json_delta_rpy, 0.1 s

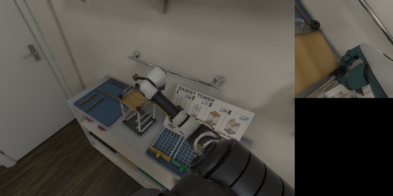R 460 -501 254, 1 0 -100, 60 -80 0, 17, tips 14 31 124, 24 64 125, 6 63 125, -10 42 56, -22 41 51. Base. Head -43 43. Camera 52 -61 786, 53 -50 -68, -68 -73 0

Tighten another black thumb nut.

{"arm": {"position": {"x": -0.5, "y": -0.4, "z": 0.0}, "grip": 0.03}}
